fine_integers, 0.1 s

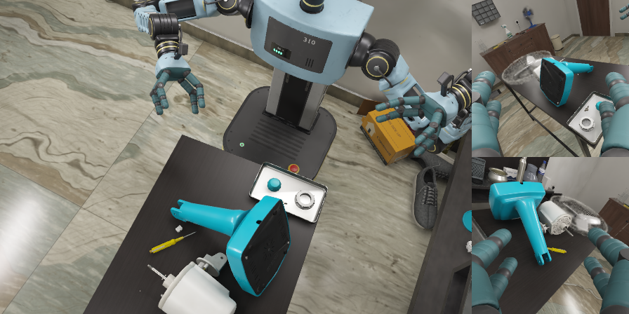R 508 -156 243, 73 64 -24, 68 -63 39, 81, tips 19 -49 132, 19 48 133, -19 48 133, -19 -48 133. L 376 334 335, 80 -57 -17, -59 -73 -35, 112, tips 19 66 131, 19 -66 131, -19 -66 131, -19 66 131. Camera 1023 210 1157, -44 -17 -88, -46 89 5
50805,-15619,24349,-19653,-12492,-18104,8073,1856,-4911,13194,1857,4781,13252,-1857,4781,13252,-1857,-4780,13252,37588,33436,33471,20238,-10714,19040,11170,1857,6612,13103,1857,-6616,13100,-1857,-6616,13100,-1857,6616,13100

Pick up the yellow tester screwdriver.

53894,-10010,23145,-20722,-14304,-16920,3507,1856,-2511,12994,1857,1281,12752,-1857,1281,12752,-1857,-1280,12752,37599,33442,33439,20217,-10722,19038,11170,1857,6612,13103,1857,-6616,13100,-1857,-6616,13100,-1857,6616,13100
